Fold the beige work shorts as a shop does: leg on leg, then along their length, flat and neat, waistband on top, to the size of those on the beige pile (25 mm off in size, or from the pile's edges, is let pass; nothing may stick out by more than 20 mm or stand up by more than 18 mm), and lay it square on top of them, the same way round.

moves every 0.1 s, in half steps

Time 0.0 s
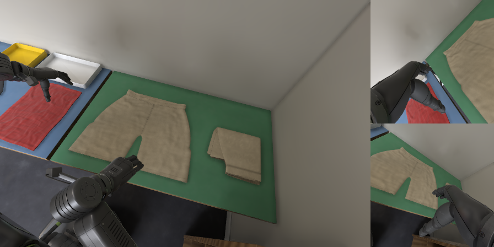C558 R463653287500600500542500591096t515488623i521606624m504606625r487607622l472604602e498640210 L376657378500600500458500409096t515512623i521394624m504394625r487393622l472396602e297647344

R499498498 L499498498
E490503
E466511
E432523
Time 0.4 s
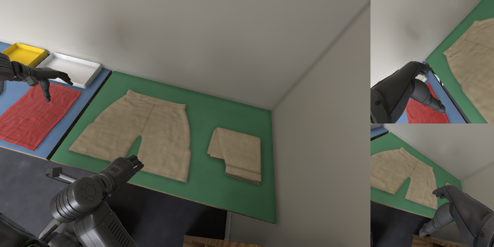C558 R463653287500600500542500591096t515488623i521606624m504606625r487607622l472604602e498640210 L376657378500600500458500409096t515512623i521394624m504394625r487393622l472396602e298646344

E400534
E380540
E377541
E392536
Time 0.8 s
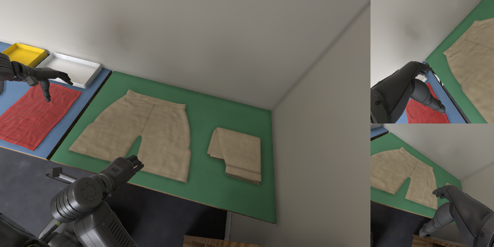C558 R463653287500600500542500591096t515488623i521606624m504606625r487607622l472604602e498640210 L376657378500600500458500409096t515512623i521394624m504394625r487393622l472396602e298646344

E424525
hold
hold
hold
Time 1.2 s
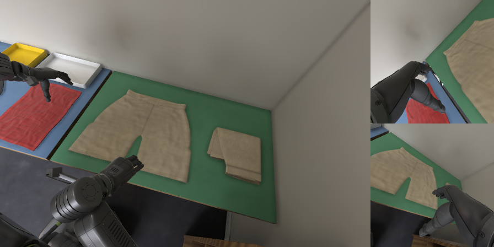C558 R463653287500600500542500591096t515488623i521606624m504606625r487607622l472604602e498640210 L376657378500600500458500409096t515512623i521394624m504394625r487393622l472396602e298646344

hold
hold
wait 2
R497490497e503502509 L497488497e506504502
R495474494503500499500e505502523 L495470494503500499500e516506503
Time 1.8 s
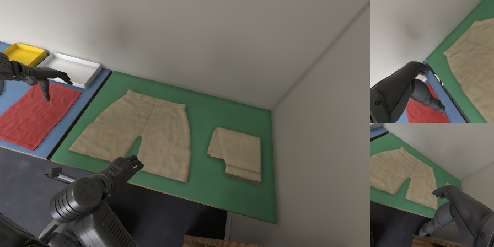C558 R463652286500600500542500591096t515488623i521606624m504606625r487607622l472604602e498640210 L376655378500600500458500409096t515512623i521394624m504394625r487393622l472396602e298647344

R495454494e506492529 L495452494e525500500
R495446494e502482532 L497446495e530490497
R499444497e499478531 L499444497e531482493
R499452502e497478529 L500452500e530482492
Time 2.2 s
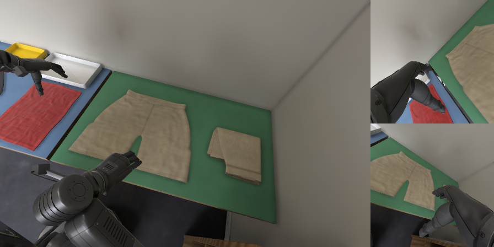C558 R463642286500600501542499591096t515488623i521606624m504606625r487607622l472604602e498638216 L376645377501600501458501409096t515512623i521394624m504394625r487393622l472396602e303645343

R501464504498500499500e497482522 L501468504e526488491
R501482504e497498522 L501486504497500501500e528506496
Re500510519 L499498504e521516500
hold
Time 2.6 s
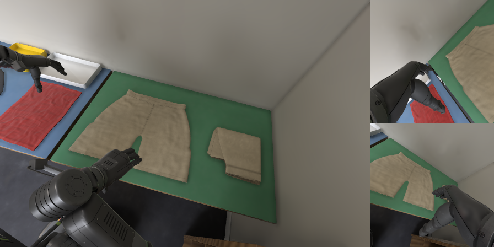C558 R463638287500600500542500591096t515488623i521606624m504606625r487607622l472604602e498637220 L376642378500600499458499409096t515512623i521394624m504394625r487393622l472396602e308645342

R498496499500500500500 L498496499
hold
hold
B500500499
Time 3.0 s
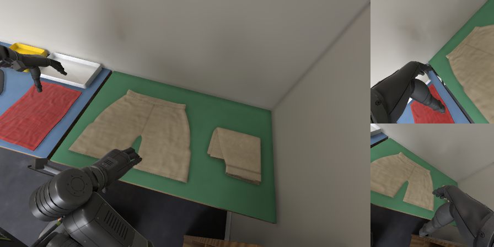C558 R463638287500600500542500591096t515488623i521606624m504606625r487607622l472604602e498637221 L376642378500600500458500409096t515512623i521394624m504394625r487393622l472396602e309646342

B503502493
R498498499 B508506482
B515511469
B520514457
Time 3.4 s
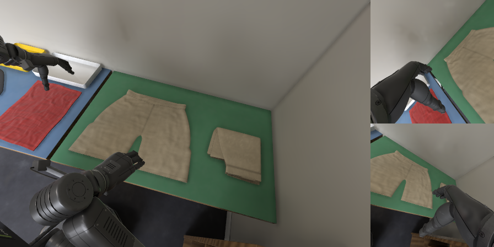C558 R465638285500600500547499588096t515488623i521606624m504606625r487607622l472604602e497637218 L383641380500600500453500412096t515512623i521394624m504394625r487393622l472396602e313646349

B525517446
B530520437
B534522429
B536524424
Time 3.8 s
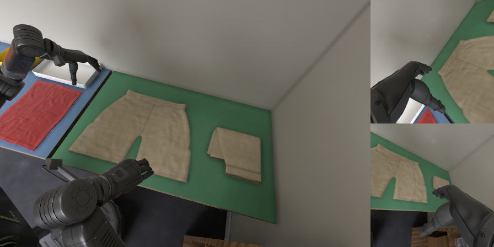C558 R473638279500600500564500577096t515488623i521606624m504606625r487607622l472604602e492637209 L412642389500600500436500423096t515512623i521394624m504394625r487393622l472396602e334645369

B537524420
B538524420
B538524419
B537524423
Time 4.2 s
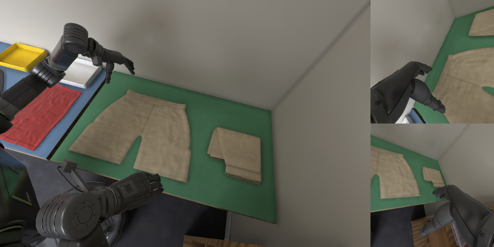C558 R480638272500600500578500562096t515488623i521606624m504606625r487607622l472604602e482637198 L442642393500600500422500437096t515512623i521394624m504394625r487393622l472396602e366645391

B534522428
B530520435
B525518444
B521515454
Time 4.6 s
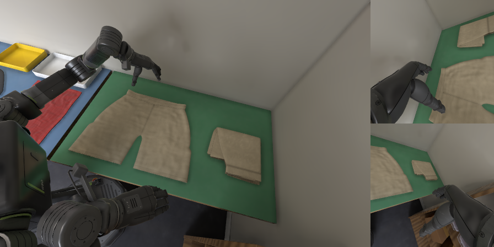C558 R485638264500600500589500545096t515488623i521606624m504606625r487607622l472604602e472637191 L473642389500600500411500455096t515512623i521394624m504394625r487393622l472396602e395645402

B517511465
B511507478
B505504489
hold
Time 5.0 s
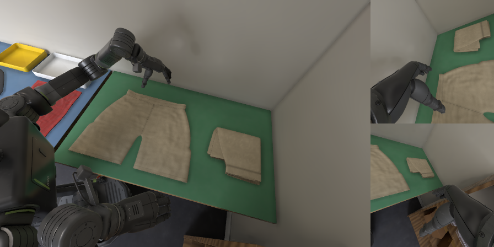C558 R486638262500600500592500540096t515488623i521606624m504606625r487607622l472604602e468637189 L482642387500600500408499460096t515512623i521394624m504394625r487393622l472396602e407645406

hold
hold
hold
hold
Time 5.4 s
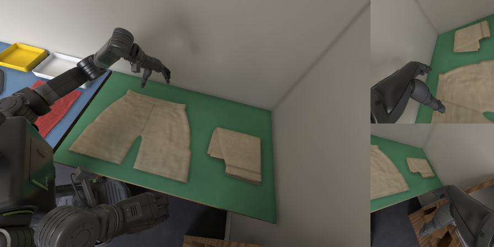C558 R486638261500600500592500540096t515488623i521606624m504606625r487607622l472604602e468637189 L481642387500600500408500460096t515512623i521394624m504394625r487393622l472396602e407645405

hold
hold
hold
E506499
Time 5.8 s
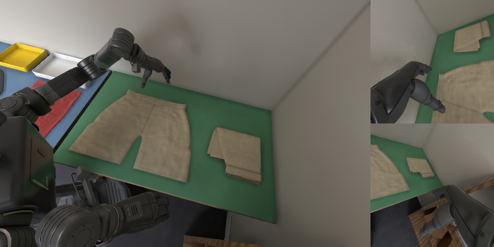C558 R486638261500600500592500540096t515488623i521606624m504606625r487607622l472604602e468637189 L481642387500600500408500460096t515512623i521394624m504394625r487393622l472396602e407645405

R498498501 L498498501 E527497
E559493
E594490
E621486
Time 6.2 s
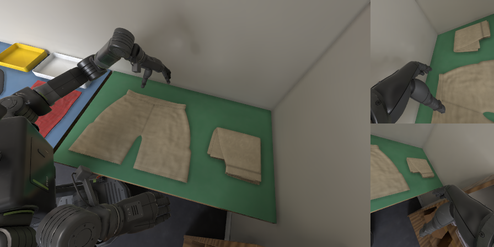C558 R486638261500600500592500540096t515488623i521606624m504606625r487607622l472604602e468637189 L481642387500600500408500460096t515512623i521394624m504394625r487393622l472396602e407645405

E634485
E632485
E616487
E586490
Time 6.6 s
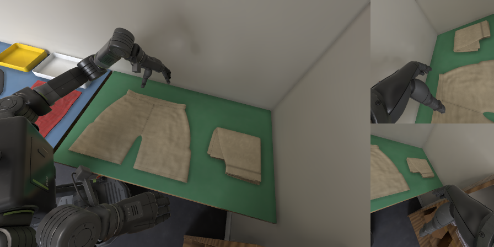C558 R486638261500600500592500540096t515488623i521606624m504606625r487607622l472604602e468637189 L481642387500600500408500460096t515512623i521394624m504394625r487393622l472396602e407645405

hold
hold
hold
hold
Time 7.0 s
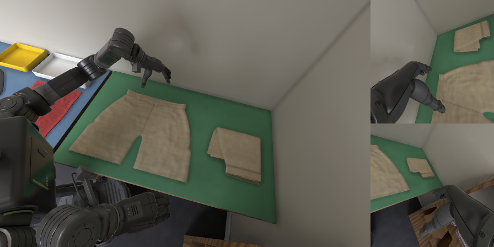C558 R486638261500600500592500540096t515488623i521606624m504606625r487607622l472604602e468637189 L481642387500600500408500460096t515512623i521394624m504394625r487393622l472396602e407645405

hold
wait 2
B502499500
B512496500
B524493500
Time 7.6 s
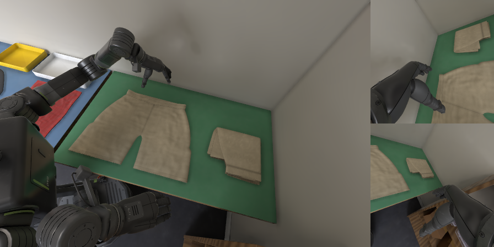C558 R487637261501600500592499540096t515488623i521606624m504606625r487607622l472604602e470637189 L483641387501600500408500460096t515512623i521394624m504394625r487393622l472396602e409645406

B532491500
B528492500
B516495500
hold
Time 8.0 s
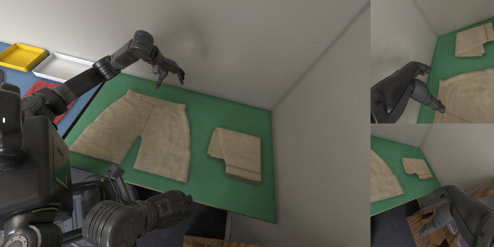C558 R501639263499600500592501540096t515488623i521606624m504606625r487607622l472604602e481637190 L497643389499600500408499460096t515512623i521394624m504394625r487393622l472396602e420646407

hold
hold
hold
hold
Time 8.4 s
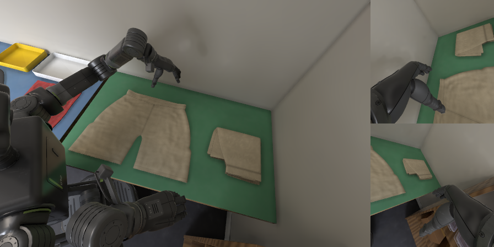C558 R497638263501600500592499540096t515488623i521606624m504606625r487607622l472604602e480637190 L493642388500600500408500460096t515512623i521394624m504394625r487393622l472396602e419645407

hold
hold
hold
hold
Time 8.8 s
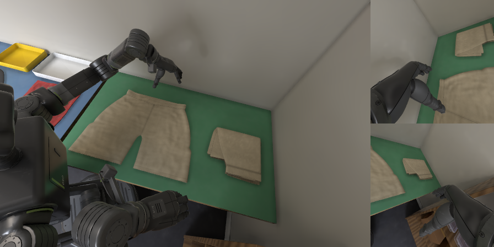C558 R498638263500600500592500540096t515488623i521606624m504606625r487607622l472604602e481637190 L494642388500600500408500460096t515512623i521394624m504394625r487393622l472396602e420645407

hold
R503508508500502500500t500503501i500499500m500499500r500499500l500499500 L503508504500502500500t500499500i500501500m500501500r500501500l500501500
R506518514500504500500t500509502i500496501m500497500r500497500l500498501e500500500 L507518508t500498501i500502501m500503500r500503500l500502501e489504508
R508526520500506500500t500504501i500498501m500498500e498494499 L507526513500504500500t500491502i500505501
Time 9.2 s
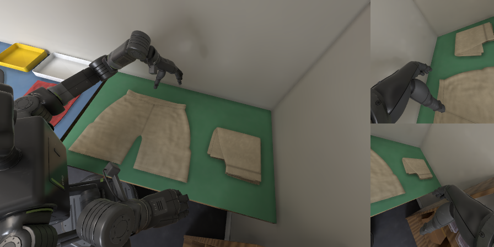C558 R499641264500600500593500538095t515493625i521603625m504605625r488605622l472603603e481637191 L495645389500600500408500461096t515510623i521396625m504396625r488395622l472397603e419646407

R509528522500506500500t500514503i500492502m500494500r500497500l500498501e498492499 L506528514500506500500t500497501i500503501r500502500
R511536526500508500500t500498500i500498501m500497500r500498500l500498501e503498506 L508534515499508502500m500502500r500502500l500502501
R514542530500508500500t500499499i500497500r500498500l500501500e511506514 L513538518499508502500t500499500i500503500m500503500r500503500l500500501
R517548533499508502500t500497499i500501500r500497500l500498501e518514523 L514544521500508500500t500496501i500502501m500501500r500504500l500503502
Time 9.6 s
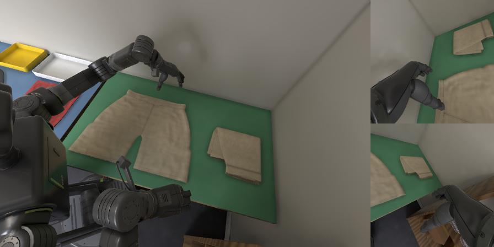C558 R502649270500600500594500533091t515494625i521599626m504601625r488602622l472602603e482636192 L497652393499600500406499466091t515506625i521401626m504399625r488398622l472398603e417649409

R517552536499510502500t500513502i500494501m500496500r500494500l500495503 L515550523500508500500t500484503i500508502m500503501r500506500l500505502
R518554539502512501500t500502500i500497499m500495500r500496500l500499501 L517550524500510500500t500497500i500504500m500505500r500504500l500501500
R517556540502512501500i500498499m500495500r500495500l500497502 L518554525500510500500i500503499r500505500l500502501
R519560541500512500500t500494498i500500499m500495500r500496500l501497502 L518558525500510500500i500500498m500504500r500504500l500503502
